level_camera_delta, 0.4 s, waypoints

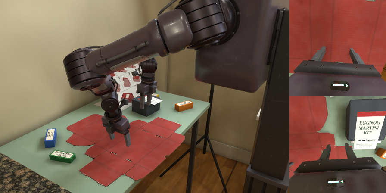R 11 541 1181, -7 100 4, 59 1 81, 47. L -97 597 937, 15 97 21, 81 0 -59, 80. Base. Camera 632, 1 39 92, 100 -1 0

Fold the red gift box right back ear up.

R497509495500500500453 L500512501500500500500 B500500501
